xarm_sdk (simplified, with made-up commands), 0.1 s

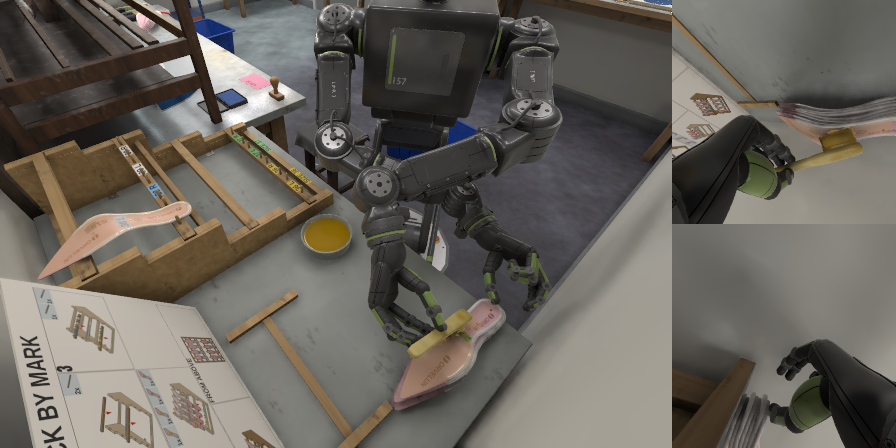R 560 237 847, 96 1 -27, 2 99 10, 39, tips 14 20 124, 23 74 125, 6 75 125, -10 40 66, -21 39 60. L 691 90 929, 54 84 -11, -52 43 73, 4, tips 12 -37 123, 21 -53 126, 4 -58 126, -14 -61 121, -28 -65 110. Base. Camera 925 11 1387, -64 -18 -75, -26 97 -1
right.set_servo_cartesian([560.1, 237.0, 847.2, 159.8, 73.2, 159.7])
right.set_gripper_position(346)
right.move_thumb(14.2, 20.2, 124.2)
right.move_index(23.5, 73.9, 125.3)
right.move_middle(6.4, 74.6, 125.1)
right.move_ring(-9.7, 40.2, 66.4)
right.move_little(-21.4, 39.0, 60.1)
left.set_servo_cartesian([691.0, 90.4, 928.8, 98.6, 42.1, 153.2])
left.set_gripper_position(32)
left.move_thumb(11.6, -37.1, 123.0)
left.move_index(21.3, -53.2, 126.0)
left.move_middle(3.6, -58.2, 125.7)
left.move_ring(-13.5, -60.7, 121.1)
left.move_little(-27.9, -64.7, 109.6)
base.move(0.0, 0.0, 0.0)

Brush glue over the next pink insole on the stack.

right.set_servo_cartesian([560.5, 236.9, 843.4, 159.8, 72.9, 159.5])
right.set_gripper_position(367)
right.move_thumb(22.3, 17.4, 124.3)
right.move_index(23.4, 74.0, 125.9)
right.move_middle(6.5, 73.9, 125.6)
right.move_ring(-9.8, 40.2, 65.6)
right.move_little(-21.2, 39.0, 60.2)
left.set_servo_cartesian([664.1, 116.7, 923.5, 99.1, 45.0, 153.6])
left.set_gripper_position(0)
left.move_thumb(15.0, -49.3, 119.5)
left.move_index(21.0, -47.0, 124.0)
left.move_middle(3.6, -57.5, 125.5)
left.move_ring(-13.0, -55.9, 119.4)
base.move(0.0, 0.1, 0.0)
